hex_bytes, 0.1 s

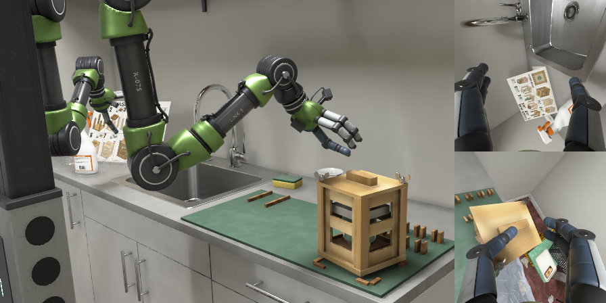R 263 266 1123, 73 59 -34, 10 -59 -80, 42, tips 0 -30 146, 12 29 147, -12 29 147. L -388 268 1823, 50 54 67, -54 80 -25, 126, tips 0 75 145, 12 -74 147, -12 -74 147. Base. Camera 559, -1 23 97, 100 5 0

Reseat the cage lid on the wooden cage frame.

80D7F9826824703966AB7800800800800800800800800800800800800800800800000800800800800800800800800800800800800
